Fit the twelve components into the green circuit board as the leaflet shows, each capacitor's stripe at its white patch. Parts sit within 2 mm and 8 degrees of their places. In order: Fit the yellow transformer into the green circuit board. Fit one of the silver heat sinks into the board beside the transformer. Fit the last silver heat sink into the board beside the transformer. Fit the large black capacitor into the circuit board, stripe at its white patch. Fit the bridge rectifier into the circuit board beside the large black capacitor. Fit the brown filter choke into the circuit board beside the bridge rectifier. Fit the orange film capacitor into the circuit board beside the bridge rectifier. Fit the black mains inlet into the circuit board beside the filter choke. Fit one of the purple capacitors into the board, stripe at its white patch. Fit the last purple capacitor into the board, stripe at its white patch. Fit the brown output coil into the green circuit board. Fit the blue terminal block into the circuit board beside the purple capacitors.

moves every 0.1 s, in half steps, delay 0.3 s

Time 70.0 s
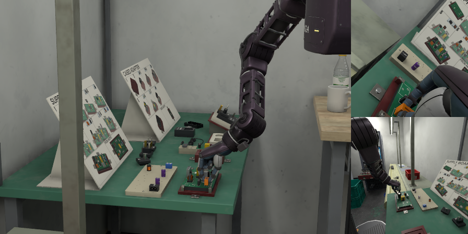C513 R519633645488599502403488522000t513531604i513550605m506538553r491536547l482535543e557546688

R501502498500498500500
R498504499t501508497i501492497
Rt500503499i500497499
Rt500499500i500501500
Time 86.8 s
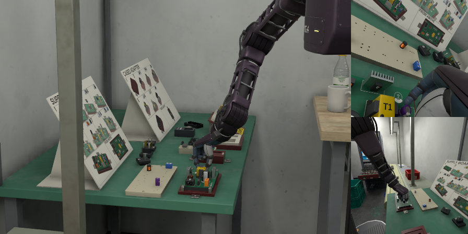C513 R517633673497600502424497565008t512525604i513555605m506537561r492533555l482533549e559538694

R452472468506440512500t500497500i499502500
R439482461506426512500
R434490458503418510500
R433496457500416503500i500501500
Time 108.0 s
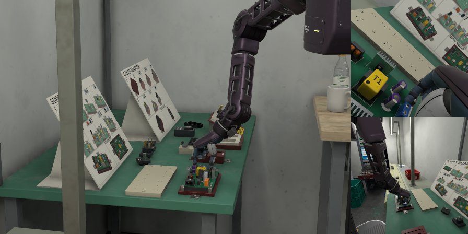C513 R518634679498600500402498520013t512521604i513558605m506536558r492534550l482534545e553529697

hold
R501490498
R501476498l500500501
R508454496
R520432490501500498500
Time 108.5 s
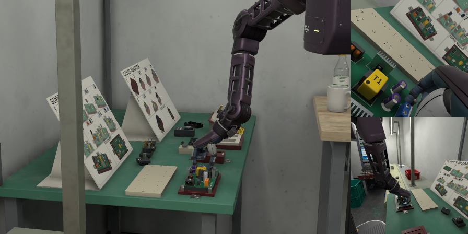C513 R518634679498600500402498520014t512521604i513558605m505536562r491533555l482533549e553529697

R530420485t500488500i499512500
R540420482500500497500t500486500i499514500
R538430481i500512500
R532448483
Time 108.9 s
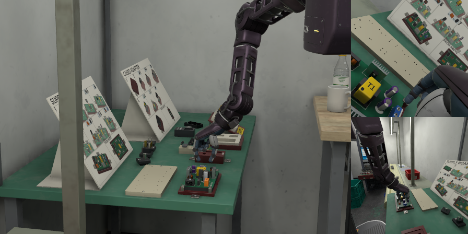C513 R520624678499600501402498520014t512520604i513558605m505536562r491533555l482533550e558519702

R518468488
hold
hold
hold
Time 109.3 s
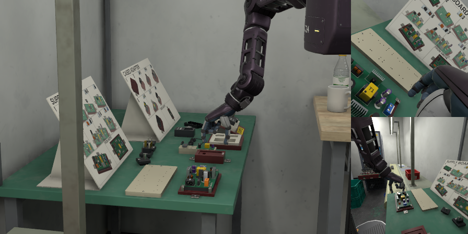C513 R527612675499600500402499520034t512507604i513572606m505536562r491533555l482533550e563512705

R501500498
hold
hold
hold
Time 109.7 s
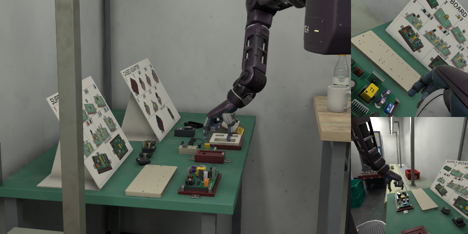C513 R528610675499600500402499520035t512507604i513572606m505536562r491533555l482533550e564511706

hold
hold
hold
hold
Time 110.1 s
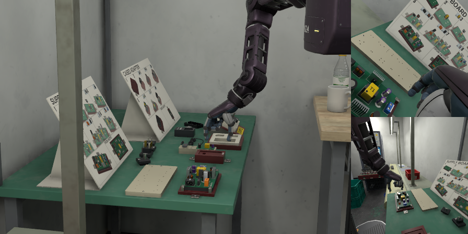C513 R528610675500600500402499520035t512507604i513572606m505536562r491533555l482533550e564511706

hold
hold
hold
hold
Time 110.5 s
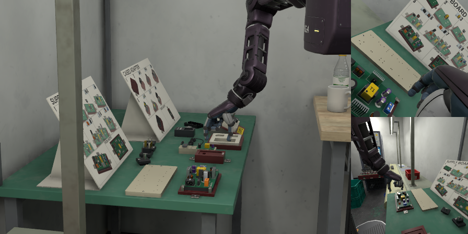C513 R528610675499600500402499520035t512507604i513572606m505536562r491533555l482533550e564511706

done
